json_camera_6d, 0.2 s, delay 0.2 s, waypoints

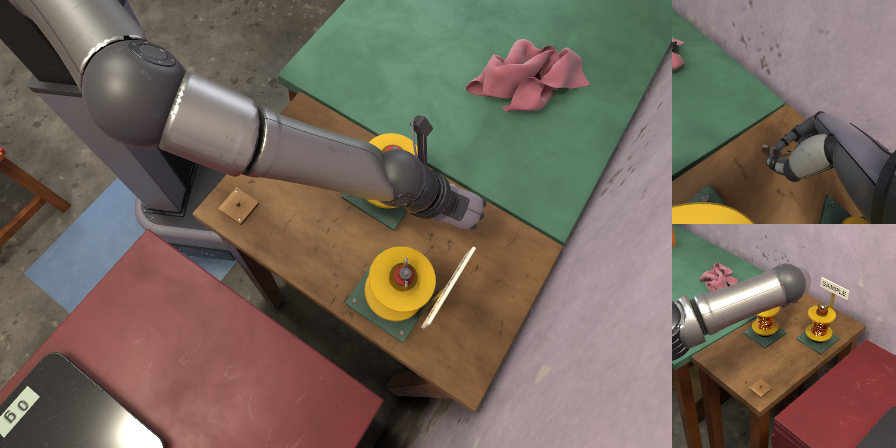R 193 -30 698, 14 1 99, 92 37 -14, 4, tips 13 26 104, 13 49 104, 5 38 53, -8 36 47. Base. Camera 703, 1 -36 -93
{"arm": {"position": [0.193, -0.030, 0.698], "rotation": [0.370, -0.928, -0.042, 0.918, 0.372, -0.138], "gripper": 0.004, "thumb": [0.013, 0.026, 0.104], "index": [0.013, 0.049, 0.104], "middle": [0.005, 0.038, 0.053], "ring": [-0.008, 0.036, 0.047]}, "base": [0.000, 0.000, 0.000]}

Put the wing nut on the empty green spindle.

{"arm": {"position": [0.169, -0.061, 0.644], "rotation": [0.488, -0.871, -0.058, 0.854, 0.491, -0.175], "gripper": 0.000, "thumb": [0.014, 0.037, 0.100], "index": [0.016, 0.039, 0.101], "middle": [0.005, 0.037, 0.054], "ring": [-0.008, 0.035, 0.049]}, "base": [0.000, 0.000, 0.000]}
